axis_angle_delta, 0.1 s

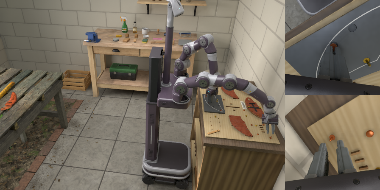R 666 -330 62, 26 -9 -96, -90 33 -28, 20. L 304 -1 52, 0 0 -100, 65 76 0, 3. Base. Camera -7 -1654 1097, -12 84 -53, 99 15 1

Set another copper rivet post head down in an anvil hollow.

right position: 0.7 0.2 -1.5; rotation: -0.66 -0.01 0.75 0.7
left position: 0.1 0.1 -0.5; gripper: 0.0
base: 0.0 0.0 0.0
